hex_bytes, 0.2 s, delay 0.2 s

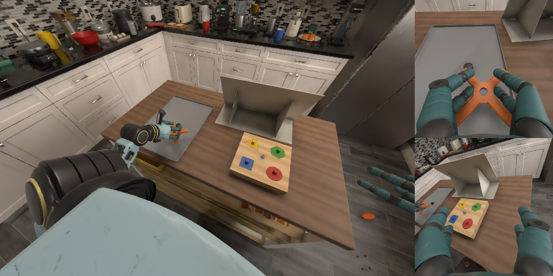R 432 320 124, -12 47 87, 96 29 -2, 112, tips 19 -66 131, 19 66 131, -19 66 131, -19 -66 131. L -158 490 453, 38 62 69, 88 0 -48, 30, tips 19 23 131, 19 -23 131, -19 -26 132, -19 25 132. Base. Head 35 51. Camera 1433, 0 78 63, 100 0 0

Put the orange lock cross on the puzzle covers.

80080080080080080000080080080080080080080080080080080080095598E9187AE7FB84BB95800800800800800800800800800800800800800800800800800
